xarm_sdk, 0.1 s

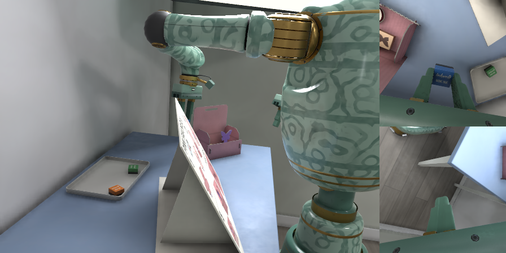R 477 -219 81, -2 42 -91, -3 91 42, 0. L 457 266 157, -8 13 -99, -29 95 14, 31. Base. Camera -517 836 467, 82 -50 -29, -51 -86 5
right.set_servo_cartesian([477.3, -218.5, 80.7, 155.3, -0.3, -177.7])
right.set_gripper_position(0)
left.set_servo_cartesian([456.8, 265.8, 157.3, 171.8, -2.0, -162.5])
left.set_gripper_position(240)
base.move(0.0, 0.0, 0.0)

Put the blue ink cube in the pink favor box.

right.set_servo_cartesian([477.3, -218.6, 80.5, 155.3, -0.3, -177.7])
right.set_gripper_position(1)
left.set_servo_cartesian([453.6, 207.4, 160.8, 170.7, -3.6, -168.9])
left.set_gripper_position(190)
